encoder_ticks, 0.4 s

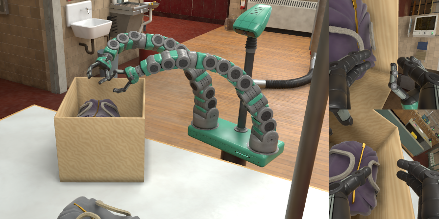R joints 12 8 19 13 20 22 -19, 723 -479 424, 81 34 -47, 58 -56 60, 45, tips 0 -32 145, 12 31 146, -12 31 146. L joints -31 12 -6 12 21 12 160, 698 -365 416, 61 -63 -48, 24 -43 87, 46, tips 0 32 145, 12 -31 147, -12 -31 147. Camera 1961 1133 1152, -68 -61 -41, -68 74 3
2190,2138,2262,2194,2280,2300,1834,45,0,-32,145,12,31,146,-12,31,146,1697,2182,1985,2183,2284,2185,3866,46,0,32,145,12,-31,147,-12,-31,147

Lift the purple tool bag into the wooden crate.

2190,2138,2263,2194,2280,2300,1834,46,0,-32,145,12,30,146,-12,31,146,1697,2182,1985,2182,2284,2186,3866,47,0,32,145,12,-31,147,-12,-30,147
